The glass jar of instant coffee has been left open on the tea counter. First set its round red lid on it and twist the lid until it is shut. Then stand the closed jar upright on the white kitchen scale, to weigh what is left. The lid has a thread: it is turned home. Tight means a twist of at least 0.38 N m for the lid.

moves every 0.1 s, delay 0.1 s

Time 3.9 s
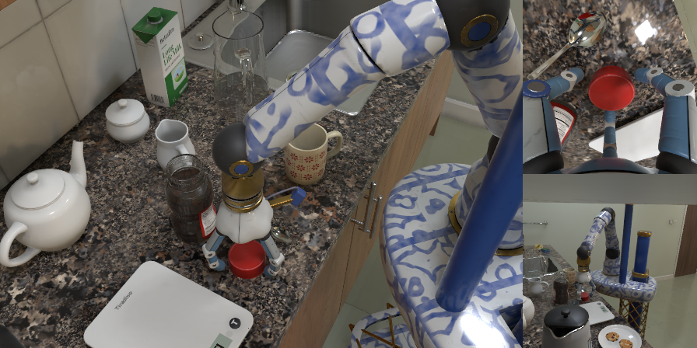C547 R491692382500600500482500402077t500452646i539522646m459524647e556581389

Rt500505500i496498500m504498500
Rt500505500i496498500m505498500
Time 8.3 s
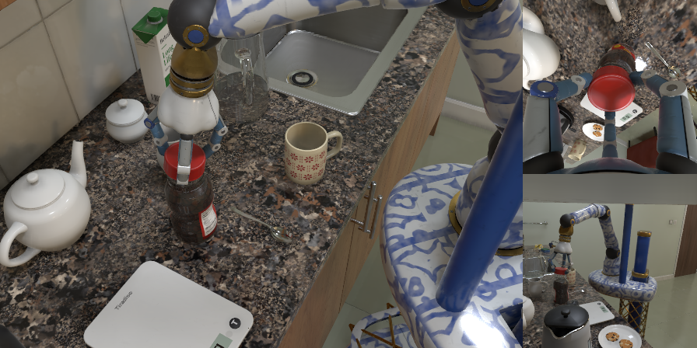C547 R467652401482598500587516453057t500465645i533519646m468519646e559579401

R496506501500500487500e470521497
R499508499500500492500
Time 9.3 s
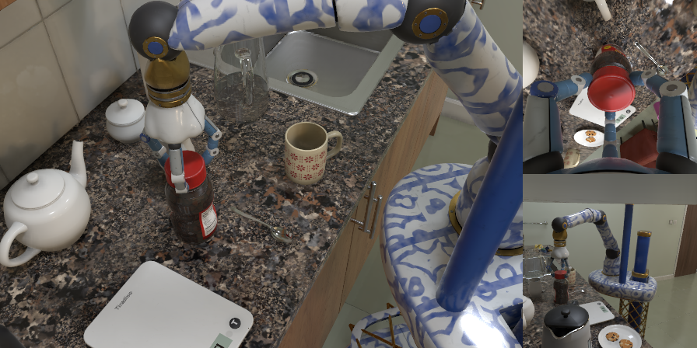C547 R467657401500600500587500451057t500465645i533519646m468519646e548586400

R500504501500543500500
R501505501500551500500
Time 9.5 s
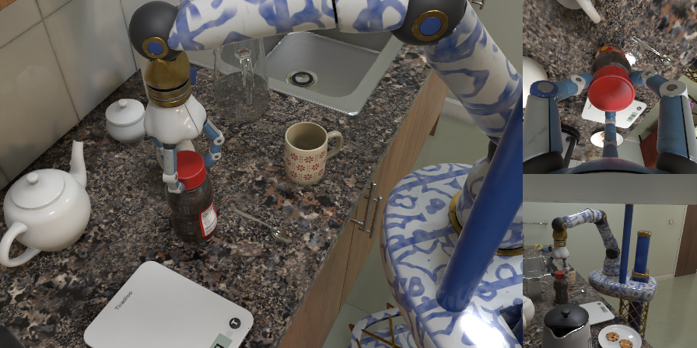C547 R467657401500600500572500430057t500465645i533519646m468520646e548586399

R501505501500556500500e500501490
R501505501500557500500e499501488
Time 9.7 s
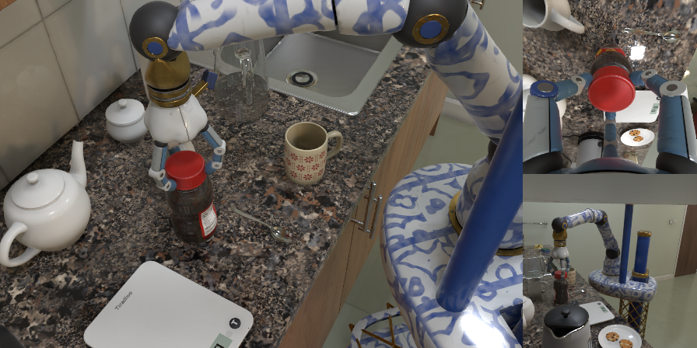C547 R467657401500600500539500408057t500465645i533519646m468520646e548586398

R501505500500557500500t500529488i460479478e499501489
R501505500500557500500e500501490
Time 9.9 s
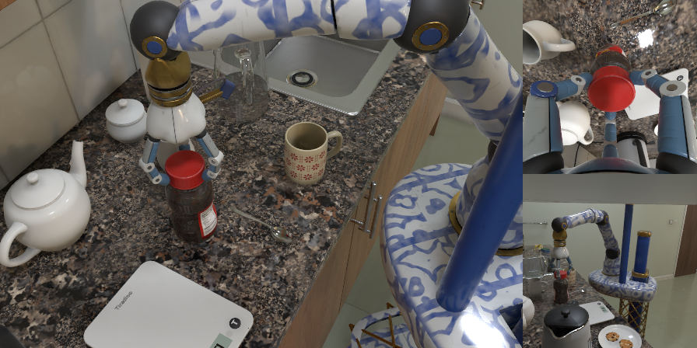C547 R467657401500600500498500400057t500465645i533519646m468520646e548586396

R501505499500556500500e500502490
R500505499500557500500e500502490
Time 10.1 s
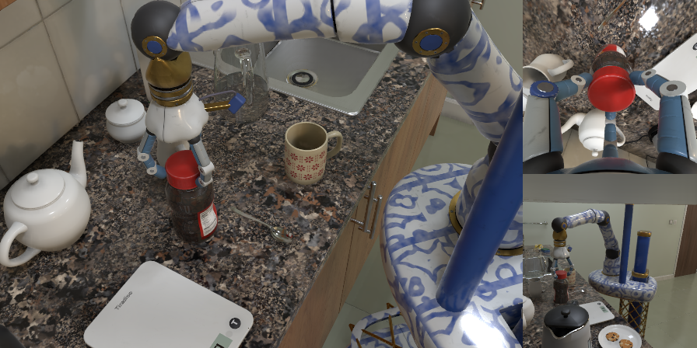C547 R467657402500600500458500409057t500465645i533519646m468520646e548587394

R500505499500557500500e499502490
R500505499500557500500e499502489
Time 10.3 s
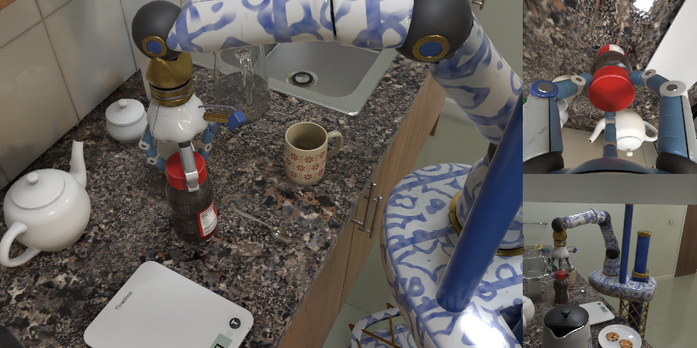C547 R468657401500600500425500434057t500465645i533519646m468520646e548587392

R500505499501557500500
R500505499501556500500
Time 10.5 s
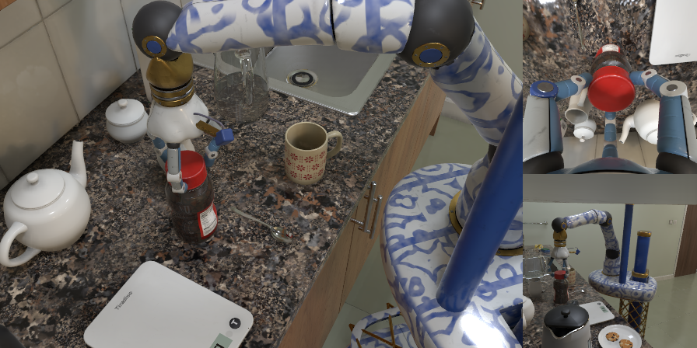C547 R468657401500600500404500471057t500465645i533519646m468520646e548587390

R500505499500557500500i459480478
R500505499500558500500
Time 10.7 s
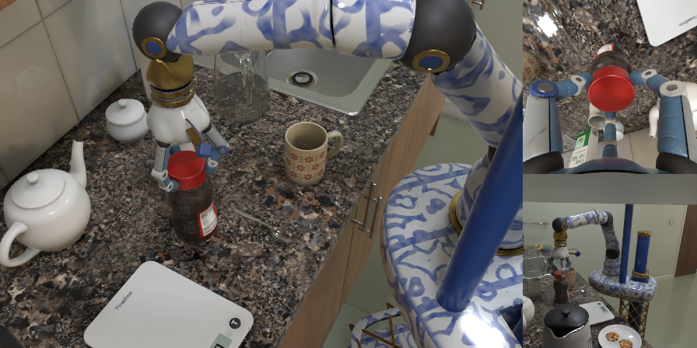C547 R468657401500600500401500511057t500465645i533519646m468520646e548588388

R499505499501557500500e497506486
R499506499501556500500e496507485
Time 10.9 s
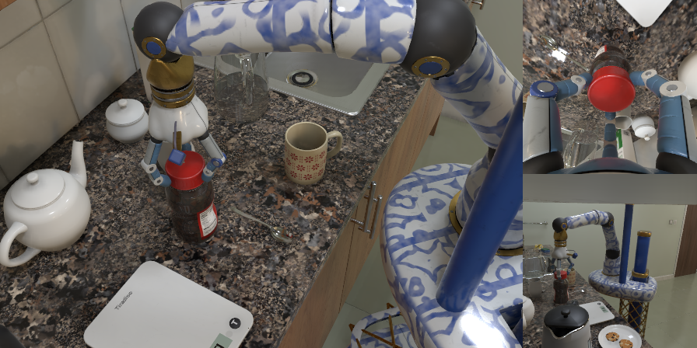C547 R468657401499600500414500551057t500465645i533519646m468520646e548588386

R499508499500551500500e496506488
R499510500500545499500
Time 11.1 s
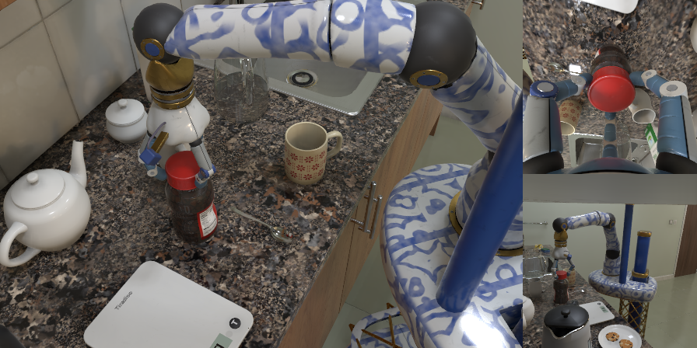C547 R468657400499600500441500581057t500466645i533519646m468520646e547589383

R499513500500538499500i461477479m538477479
R499516500500533499500
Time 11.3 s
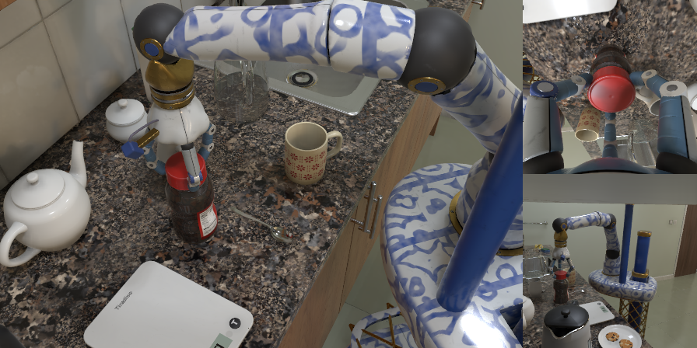C547 R468657400499600500469500595057t500466645i533519646m468520646e547590381

R499518500500527499500
R499519500501523499500
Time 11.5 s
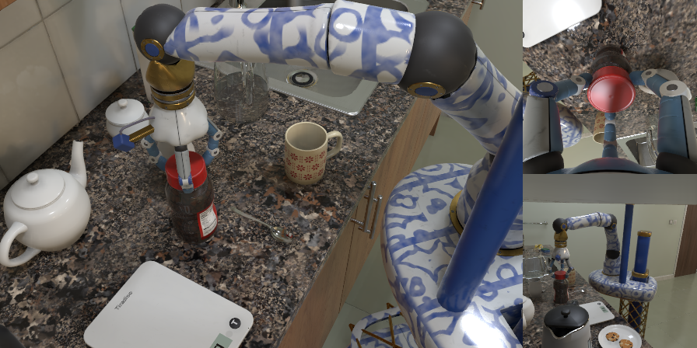C547 R468658400499600500491500600057t500465645i533518645m468519645e546591380

R499519500500521498500
R499519499500520498500
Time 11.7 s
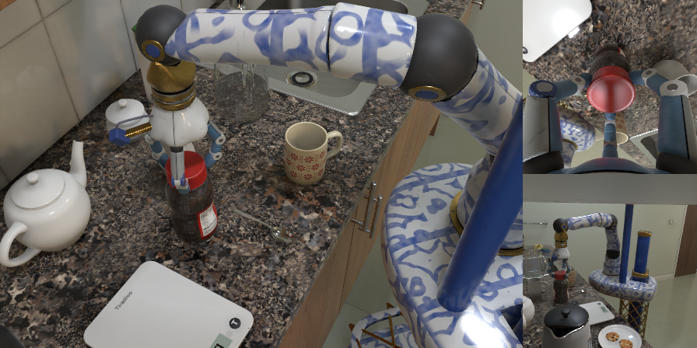C547 R468658400498600500507500600057t500465645i534518645m469519645e546591379

R498519500500520498500
R498519500500520498500e494509491
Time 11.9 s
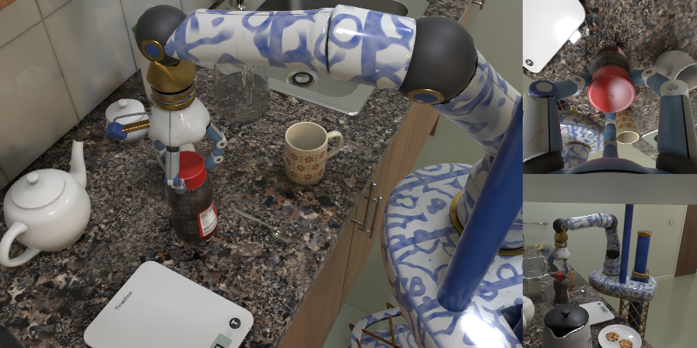C547 R468658400498600500521500598057t500465645i534517645m469520645e546591378

R498519500500520498500e494510490
R498519500500521498500
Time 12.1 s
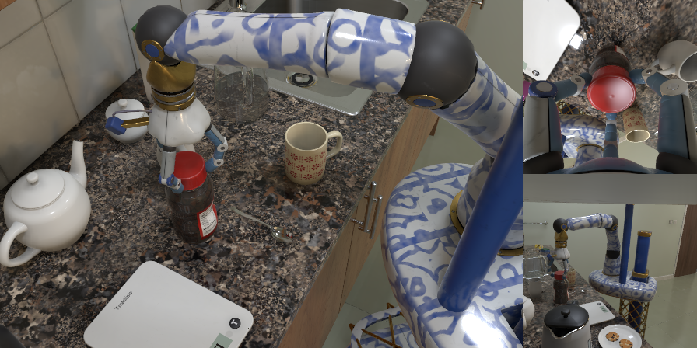C547 R468658400498600500534501594057t500465645i535516645m471520644e546592377

R498519500500521498500
R497519501500520498500
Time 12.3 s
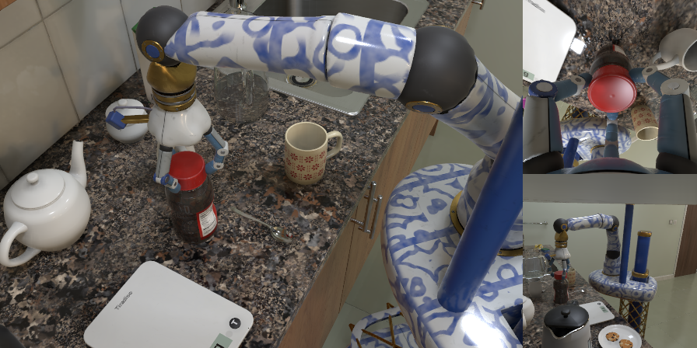C547 R468658400498600500547501588057t500465645i537515645m472522644e546593376

R498518501500513497500
R498518502500506497500
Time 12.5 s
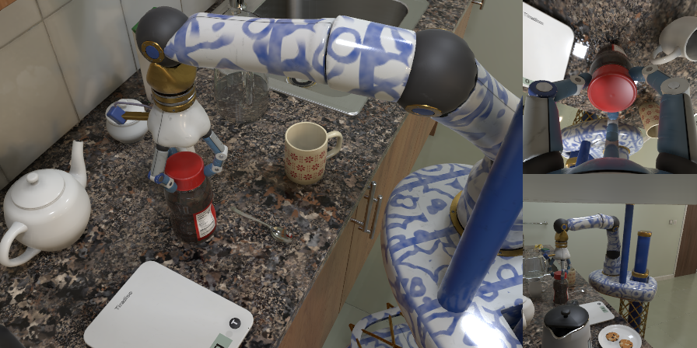C547 R467658400497600500558502582057t500465645i538514645m473522644e546593375

hold
R499518502
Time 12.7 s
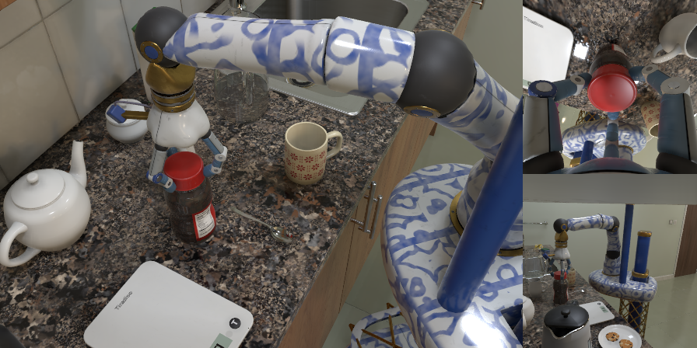C547 R467658400498600500559501581057t500465645i538514645m474522644e545594375

R499518502500503497500
R499519502500508497500
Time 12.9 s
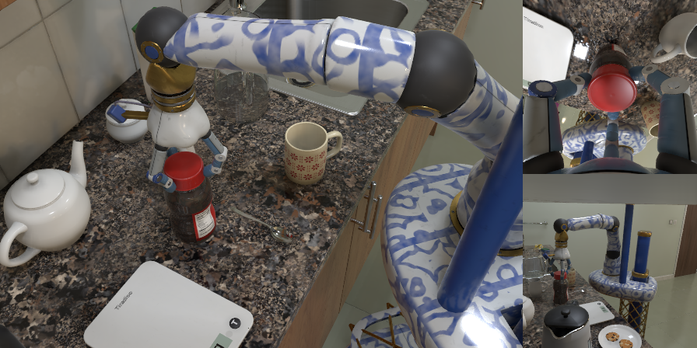C547 R467658400498600500559501581057t500465645i538514645m474522644e546594375

R499519502500513497500
R499519502500515497500
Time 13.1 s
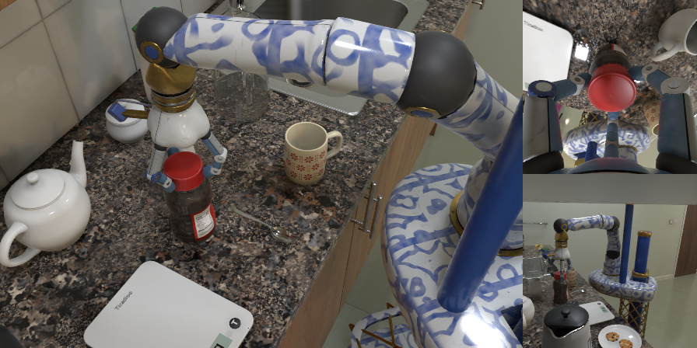C547 R467658400497600500564502577057t500464645i539513645m474522643e545594375

R499519502500516497500
R499519503499516497500
